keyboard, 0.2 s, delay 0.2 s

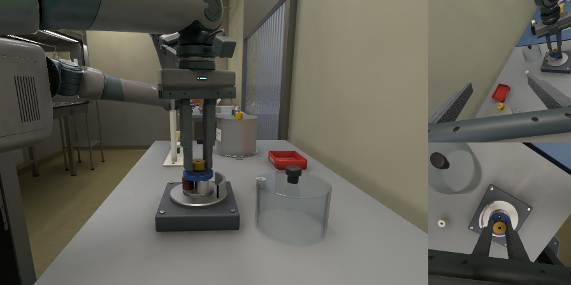R -30 141 444, 0 100 0, -92 0 -39, 27. L -20 -85 806, 69 44 -58, -73 37 -58, 128. Base. Camera 1088, 0 22 97, 100 0 0

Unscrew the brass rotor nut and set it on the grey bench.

R> q24 x27
